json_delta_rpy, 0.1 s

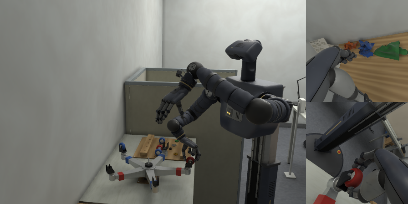R 242 -204 898, 12 19 -97, -83 56 1, 40, tips 14 18 124, 25 74 126, 5 73 125, -10 43 56, -22 42 50. L 545 96 1280, 0 0 -100, -100 0 0, 96, tips 15 12 123, 21 -106 124, 4 -106 125, -13 -107 122, -28 -104 102. Base. Camera 1134 1150 1672, -42 -87 -26, -90 43 0

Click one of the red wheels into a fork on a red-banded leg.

{"right": {"grip": 0.27, "thumb": {"thumb_x": -2.2, "thumb_y": -21.8, "thumb_z": 6.5}, "index": {"index_x": 2.5, "index_y": 11.5, "index_z": 3.9}, "middle": {"middle_x": -0.5, "middle_y": 9.9, "middle_z": 3.1}}}
